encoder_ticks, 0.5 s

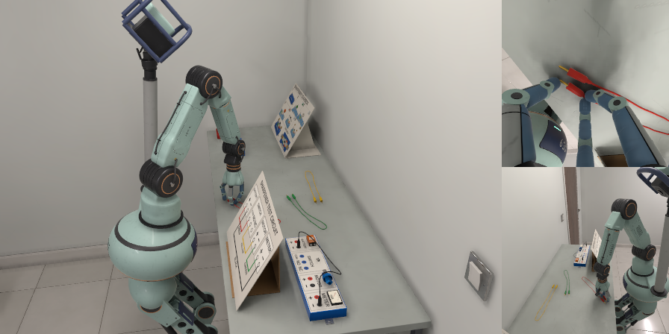R joints -38 23 133 -13 25 100, 239 199 16, -8 -9 -99, 65 -76 1, 29, tips 0 -51 146, 6 4 147, -8 4 147. Torso joints 279. Base. Camera 150 -1453 1054, 9 88 -47, 99 -13 -4
1617,2314,3557,1897,2338,3184,29,0,-51,146,6,4,147,-8,4,147,279,0,0,2048

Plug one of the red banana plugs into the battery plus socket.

1638,2307,3552,1969,2349,3094,26,0,-51,146,7,4,146,-2,4,145,279,0,0,2048
